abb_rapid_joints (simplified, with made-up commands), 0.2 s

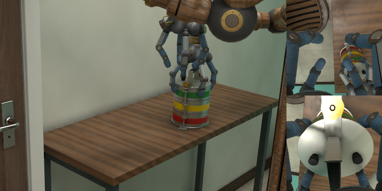R joints 62 74 -97 135 74 -97 104, 478 -218 151, 0 0 -100, 86 -51 0, 135, tips 0 -74 179, 78 -2 179, 2 80 179, -76 1 179. L joints 30 106 -86 140 104 -80 -29, 379 19 310, 0 0 -100, 75 66 0, 69, tips 0 45 179, 45 0 179, 0 -44 178, -44 0 179. Torso joints 409. Camera -506 1327 711, 59 -74 -32, -77 -63 4
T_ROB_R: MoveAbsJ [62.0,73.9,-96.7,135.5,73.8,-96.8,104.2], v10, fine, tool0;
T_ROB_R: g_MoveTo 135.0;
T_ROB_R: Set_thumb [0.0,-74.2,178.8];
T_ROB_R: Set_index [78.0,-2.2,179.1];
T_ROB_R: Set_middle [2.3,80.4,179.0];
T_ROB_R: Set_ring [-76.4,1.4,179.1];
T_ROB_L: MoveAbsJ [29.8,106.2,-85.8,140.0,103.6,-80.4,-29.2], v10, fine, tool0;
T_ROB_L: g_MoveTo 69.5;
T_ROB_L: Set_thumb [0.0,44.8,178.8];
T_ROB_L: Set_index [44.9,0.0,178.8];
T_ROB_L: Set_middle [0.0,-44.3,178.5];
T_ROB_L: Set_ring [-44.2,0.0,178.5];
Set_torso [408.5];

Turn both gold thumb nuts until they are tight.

T_ROB_R: MoveAbsJ [62.2,72.6,-96.0,135.4,73.3,-98.1,113.2], v30, fine, tool0;
T_ROB_R: g_MoveTo 120.1;
T_ROB_R: Set_thumb [0.0,-39.2,172.2];
T_ROB_R: Set_index [22.1,5.6,164.1];
T_ROB_R: Set_middle [-5.4,24.4,166.0];
T_ROB_R: Set_ring [-23.4,-4.4,165.1];
T_ROB_L: g_MoveTo 69.3;
T_ROB_L: Set_thumb [0.0,44.9,178.8];
T_ROB_L: Set_index [45.2,0.0,178.8];
T_ROB_L: Set_middle [0.0,-43.8,178.5];
T_ROB_L: Set_ring [-43.7,0.0,178.5];
